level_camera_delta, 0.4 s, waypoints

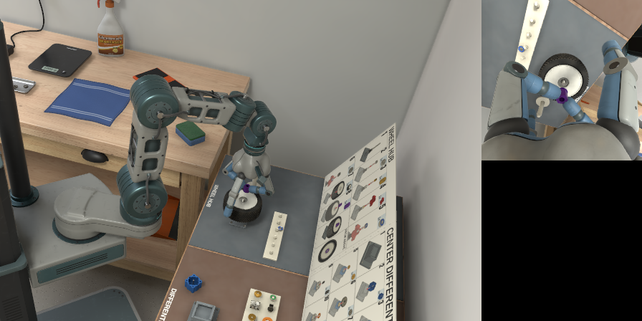R 144 1032 1122, 0 100 0, -85 0 52, 12, tips 0 -15 126, 98 0 155, 0 15 126, -98 0 156. Base. Camera 1143, 8 63 77, 99 -12 0

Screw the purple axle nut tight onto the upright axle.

R496509502500471500488t500504496i500500500m500492494r500500500 B500500500
